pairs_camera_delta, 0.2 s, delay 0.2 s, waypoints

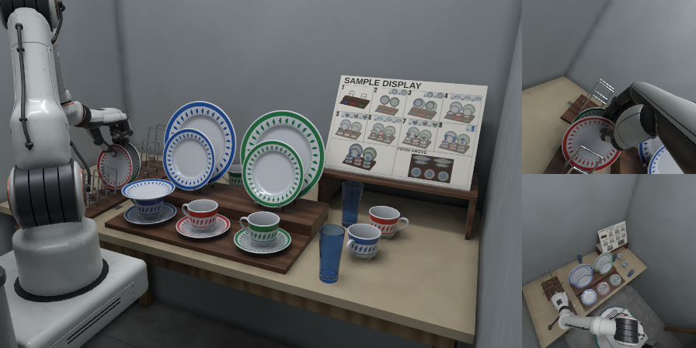R -473 -83 1485, 16 74 65, 39 -66 64, 10, tips 22 51 176, 34 82 178, 9 82 177, -14 57 94, -30 56 84. Base. Camera 1367, 1 -94 -35

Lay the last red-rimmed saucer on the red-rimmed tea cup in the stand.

position x=+0 y=+0 z=+0 rotation rx=+0.5 ry=+0.0 rz=+0.1 grip=-10 thumb thumb_x=-1 thumb_y=+6 thumb_z=+0 index index_x=+0 index_y=-7 index_z=+0 middle middle_x=+0 middle_y=-7 middle_z=+0 ring ring_x=+0 ring_y=+0 ring_z=+0 little little_x=+0 little_y=+0 little_z=-1 | base forward=+0 left=+0 turn_left=+0.0
